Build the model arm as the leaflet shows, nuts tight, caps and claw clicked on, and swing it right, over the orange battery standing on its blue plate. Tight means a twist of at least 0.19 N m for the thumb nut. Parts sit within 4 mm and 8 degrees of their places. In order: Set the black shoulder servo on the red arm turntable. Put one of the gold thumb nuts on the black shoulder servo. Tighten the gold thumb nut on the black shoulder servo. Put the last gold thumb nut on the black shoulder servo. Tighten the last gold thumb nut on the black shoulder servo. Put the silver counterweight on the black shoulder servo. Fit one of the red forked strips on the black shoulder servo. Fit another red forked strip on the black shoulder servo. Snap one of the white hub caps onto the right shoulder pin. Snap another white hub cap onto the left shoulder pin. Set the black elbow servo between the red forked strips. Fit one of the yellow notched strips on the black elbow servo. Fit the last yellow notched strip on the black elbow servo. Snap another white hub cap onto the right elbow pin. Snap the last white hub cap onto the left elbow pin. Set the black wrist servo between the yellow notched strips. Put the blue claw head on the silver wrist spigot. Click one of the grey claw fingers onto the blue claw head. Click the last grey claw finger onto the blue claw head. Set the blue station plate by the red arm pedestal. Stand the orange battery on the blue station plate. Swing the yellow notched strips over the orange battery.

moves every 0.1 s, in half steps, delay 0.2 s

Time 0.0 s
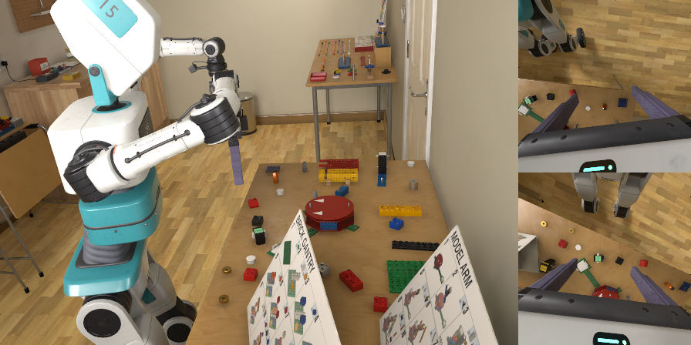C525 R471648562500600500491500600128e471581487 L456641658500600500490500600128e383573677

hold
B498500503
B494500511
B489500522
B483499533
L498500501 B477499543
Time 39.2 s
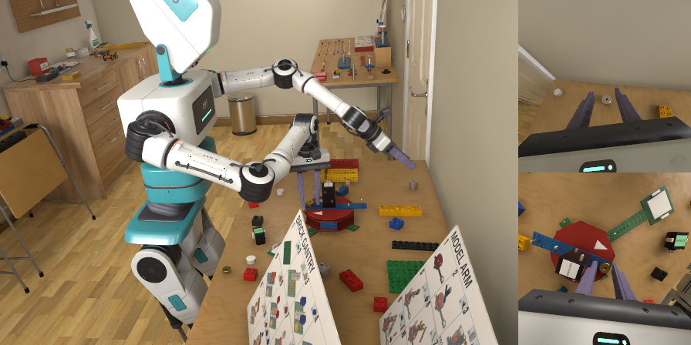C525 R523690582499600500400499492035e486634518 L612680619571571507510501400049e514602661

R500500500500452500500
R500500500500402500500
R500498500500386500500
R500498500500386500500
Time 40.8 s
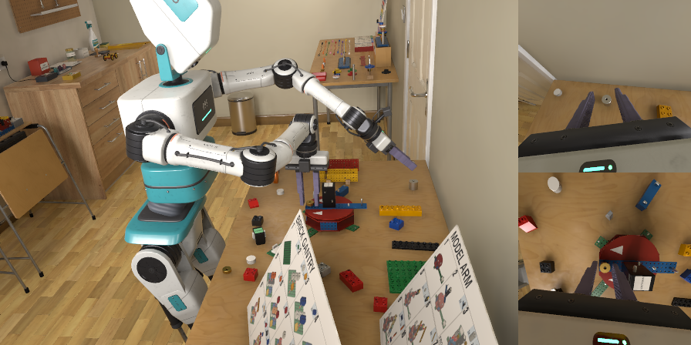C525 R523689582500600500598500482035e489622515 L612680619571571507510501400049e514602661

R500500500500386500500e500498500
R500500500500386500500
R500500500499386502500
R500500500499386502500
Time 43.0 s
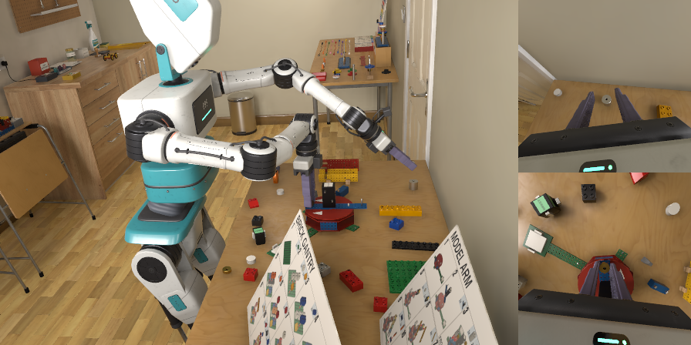C525 R523689583500600500548500588024e489618515 L612680619571571507510501400049e514602661

R499500498499614502500
R499500498500614500500
R499500498499614502500
R498500499499614502500e497520503
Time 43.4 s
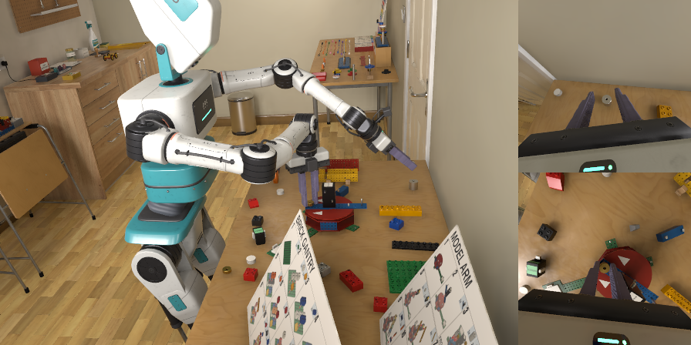C525 R523689583500600500598500520024e489620515 L612680619570571507510500400049e514602661

R498500499498614501500
R496500499499614502500
R496500499500614500500
R496500499499614502500
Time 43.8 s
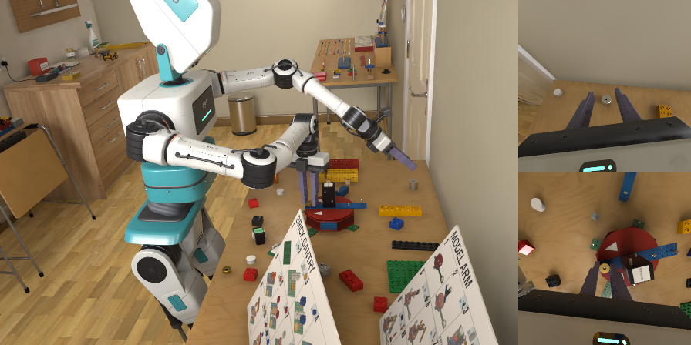C525 R523689582500600500578500437024e489624516 L612680619570571507510501400049e514602661

R496500499499614502500
R496500501499614502500
R496500501499614502500
R496500501499614502500
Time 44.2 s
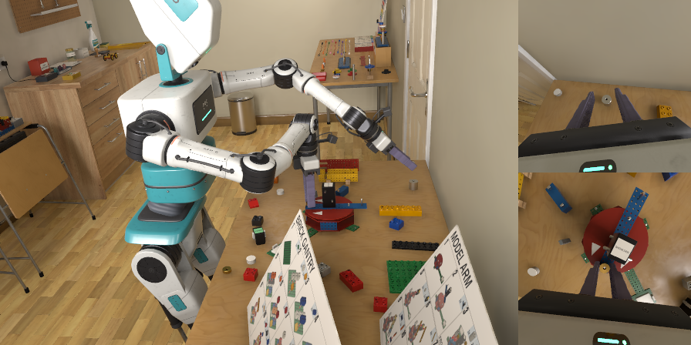C525 R523689582500600500501500400024e488627516 L612680619570571507510500400049e514602661

R496500501499614502500
R496500501499614502511
R498500501499614502500
R498500501499606502500e493526508
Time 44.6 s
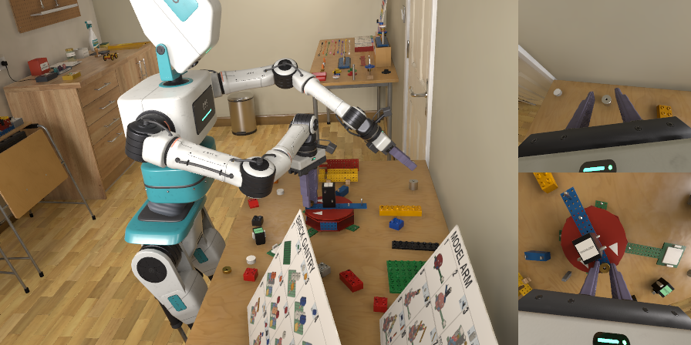C525 R523689582500600500424500435024e487630517 L612680619570571507510501400049e514602661

R498502501500564500500
R500502500500522500500
hold
R500498500
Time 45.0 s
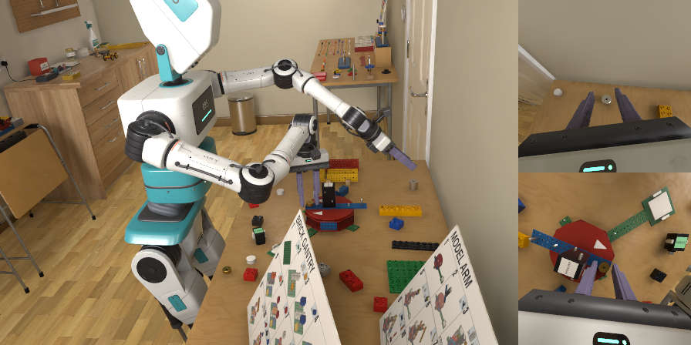C525 R522690582500600500400500491035e486635518 L612680619571571507510501400049e514602661

hold
hold
hold
R500500500500450500500
R500500500500402500500
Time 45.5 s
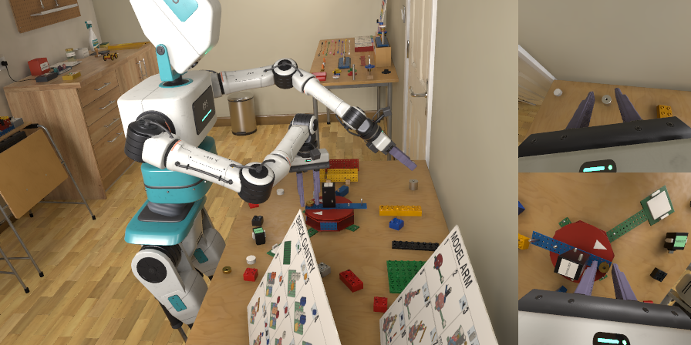C525 R522690582500600500400500491035e486635518 L612680619571571507510501400049e514602661

R500500500500388500500
R502500501500386500500
R500500500500386500500
R500500500502386501500
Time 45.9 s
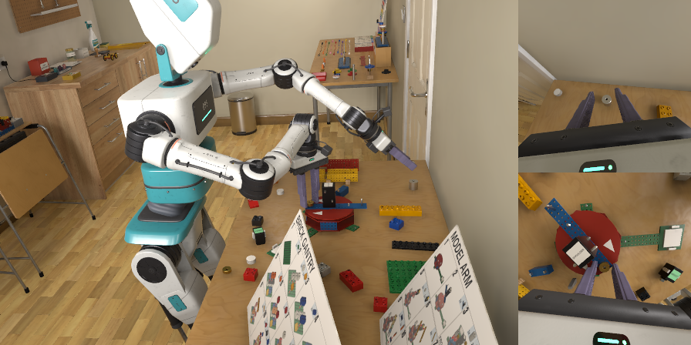C525 R523689582500600500422499438035e487631517 L612680619571571507510501400049e514602661

R501500498502386501500
R501500498500386500500
R500500500500386500500
R499500502502386501500
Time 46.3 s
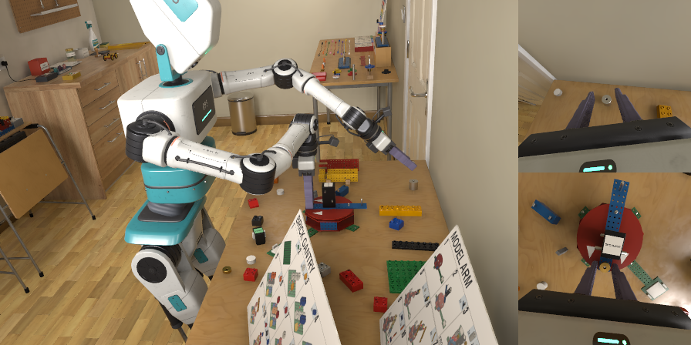C525 R523689582500600500498500400035e488627516 L612680619571571507510501400049e514602661

R500500500500386500500
R500500500500386500500
R499500502502386501500
R500500500502386501500
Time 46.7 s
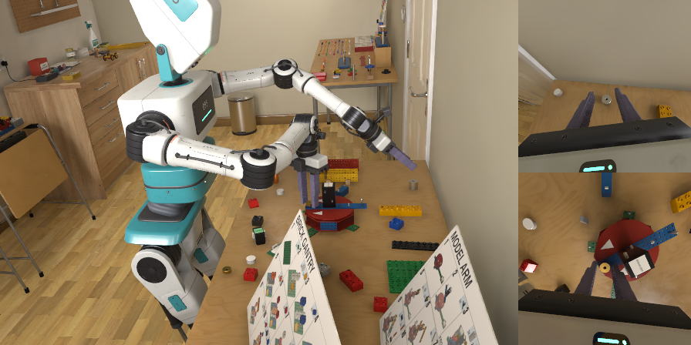C525 R523690582500600499576500435035e489624516 L612680619571571507510501400049e514602661

R500500500500386500500
R500500500500386500500
R500500500500386500500
R500500500500386500500
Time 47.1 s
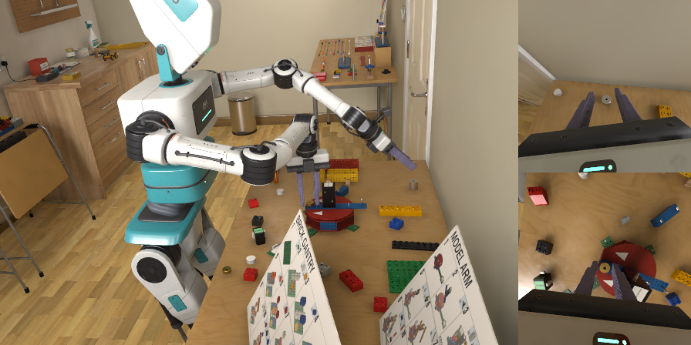C525 R523690582500600500599500516035e489621515 L612680619571571507510501400049e514602661

R502500501500386500500
R500500500500386500500
R500500500500386500500
R500500500500388500465
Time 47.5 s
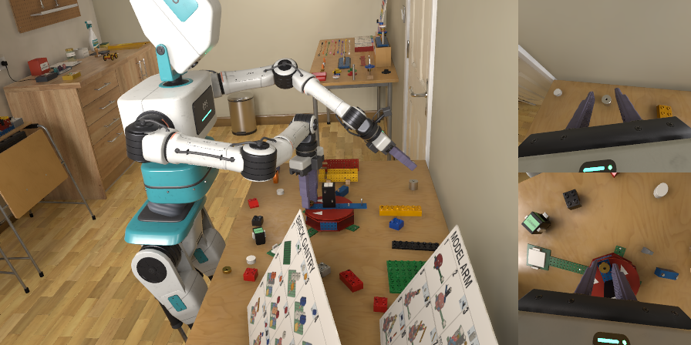C525 R523690582500600500550500586035e490618515 L612680619571571507510501400049e514602661

R500498500499388502500
R500500500499394502500
R500500500500434500500
R500500500500478500500
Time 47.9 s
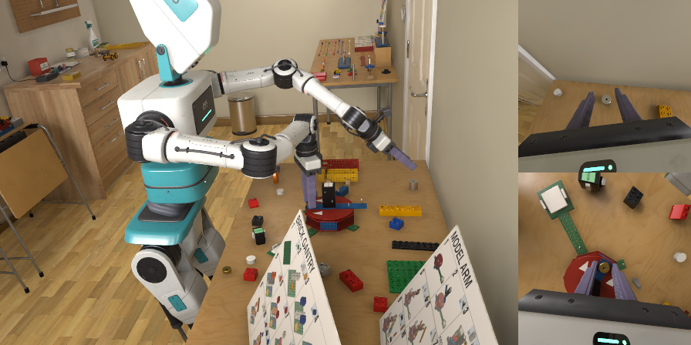C525 R523689582500600500467500594035e490616515 L612680619571571507510501400049e514602661

R500500500500496500500
hold
hold
hold
